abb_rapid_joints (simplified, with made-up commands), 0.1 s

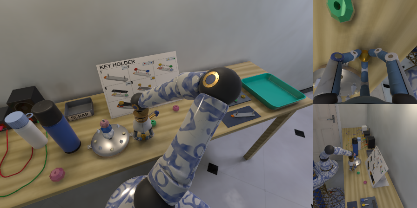R joints 102 44 73 132 -60 51 -126, 310 -227 889, 1 -1 -100, -74 67 -1, 21, tips 0 -18 146, 16 9 146, -17 9 146. Torso joints 535. Base. Camera -11 86 1563, 43 -57 -70, -80 -60 0
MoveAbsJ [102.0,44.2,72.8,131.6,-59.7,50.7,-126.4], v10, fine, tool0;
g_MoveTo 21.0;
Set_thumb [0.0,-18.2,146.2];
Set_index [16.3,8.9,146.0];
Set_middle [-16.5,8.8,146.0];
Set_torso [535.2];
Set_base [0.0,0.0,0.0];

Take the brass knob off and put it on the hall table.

MoveAbsJ [101.6,44.4,72.2,131.6,-60.2,50.3,-126.1], v30, fine, tool0;
g_MoveTo 6.5;
Set_thumb [0.0,-8.6,141.7];
Set_index [7.5,2.7,141.5];
Set_middle [-7.9,2.0,141.0];
Set_base [-0.1,0.2,0.0];
